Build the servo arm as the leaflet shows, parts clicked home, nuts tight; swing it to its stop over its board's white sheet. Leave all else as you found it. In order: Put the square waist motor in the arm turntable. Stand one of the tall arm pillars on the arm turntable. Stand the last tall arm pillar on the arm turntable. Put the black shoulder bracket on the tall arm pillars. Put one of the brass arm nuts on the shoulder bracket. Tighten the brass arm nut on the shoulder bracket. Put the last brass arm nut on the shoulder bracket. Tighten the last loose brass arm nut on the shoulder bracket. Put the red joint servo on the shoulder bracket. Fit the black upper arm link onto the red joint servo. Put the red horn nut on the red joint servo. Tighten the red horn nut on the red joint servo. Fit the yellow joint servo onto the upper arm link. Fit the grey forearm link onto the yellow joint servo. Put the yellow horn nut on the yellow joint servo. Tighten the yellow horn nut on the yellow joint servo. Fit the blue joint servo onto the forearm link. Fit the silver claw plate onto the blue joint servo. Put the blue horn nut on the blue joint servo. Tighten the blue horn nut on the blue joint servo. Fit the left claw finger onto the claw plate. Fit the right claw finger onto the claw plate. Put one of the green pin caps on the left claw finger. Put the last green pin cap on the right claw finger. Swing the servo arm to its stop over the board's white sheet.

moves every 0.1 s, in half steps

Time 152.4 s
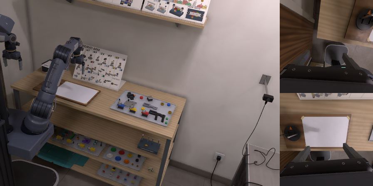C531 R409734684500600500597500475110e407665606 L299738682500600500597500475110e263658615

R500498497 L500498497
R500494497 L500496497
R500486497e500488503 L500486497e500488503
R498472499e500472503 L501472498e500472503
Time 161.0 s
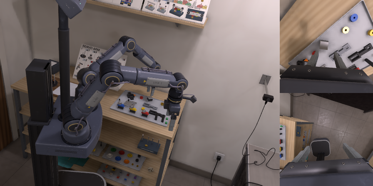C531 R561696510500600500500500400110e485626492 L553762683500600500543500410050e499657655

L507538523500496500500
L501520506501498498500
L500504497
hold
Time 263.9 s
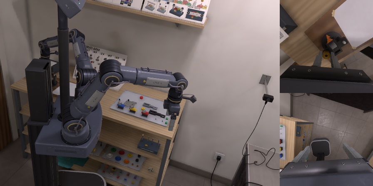C531 R561696510500600500500500400110e485626493 L349755708500600499547499412026e412663677

L497498498502522501500
L498498499502520501500
L498498499500512500500
hold
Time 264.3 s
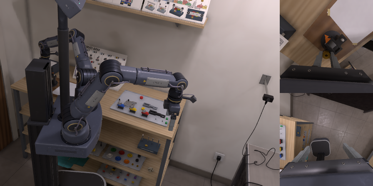C531 R561696510500600500500500400110e485626493 L349755708500600500535500407025e412663677

hold
L498498499501510498500
L498498499501518498500
L498498499500522500500
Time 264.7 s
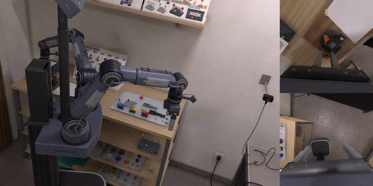C531 R561696510500600500500500400110e485626493 L349755708501600500530500404025e411663676

L498498499502524501500
L498498499502526501500
L498500499500524500500
L498500499500518500500
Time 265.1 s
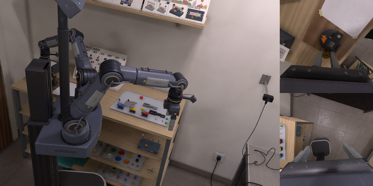C531 R561696510500600500500500400110e485626493 L349755708500600500512500401025e411662676

L498500499500514500500
L500500497500512500500
L498498499500498500500
hold
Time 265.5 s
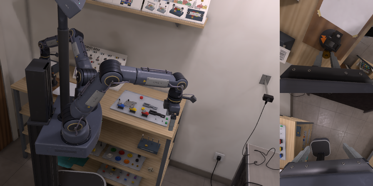C531 R561696510500600500500500400110e485626493 L349755708500600500509500400025e411662675

hold
hold
hold
L500498497500500500515
L500498497500500500509
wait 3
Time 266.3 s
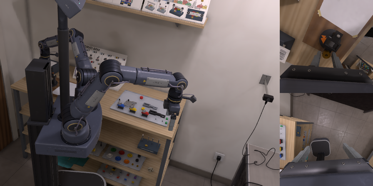C531 R561696510500600500500500400110e485626493 L349755708500600500509500400036e411662675

hold
hold
L498488499
L501474498
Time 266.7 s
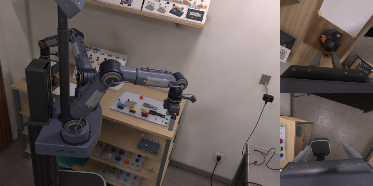C531 R561696510500600500500500400110e485626493 L349753708500600500509500400033e411661675

L512462497502496501500
L526460495502492501509
L554474491500484500500
L584494489498476499500
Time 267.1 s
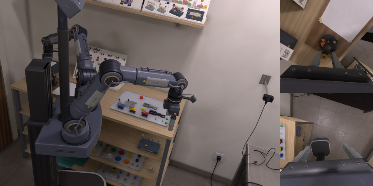C531 R561696510500600500500500400110e485626493 L358747707500600500518500402033e417654674

L598506487500470500500
L604508486500470500500
L603508483500470500500
L605508482500470500500
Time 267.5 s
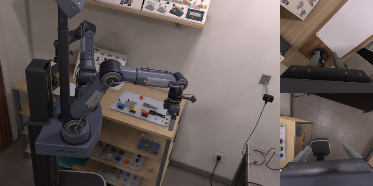C531 R561696510500600500500500400110e485626493 L380749704499600501541501409042e431645671

L606508483500468497500
L603508483500470497500
L605510482500470500500
L603510481500470500500
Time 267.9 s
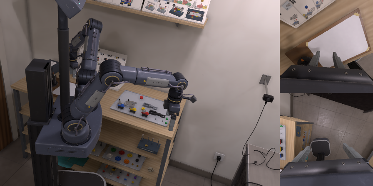C531 R561696510500600500500500400110e485626493 L403752700499600501560501420042e443637665

L600508481498470499500
L603508481498468499500
L603510481500468500500e544484476
L601510479500470500500
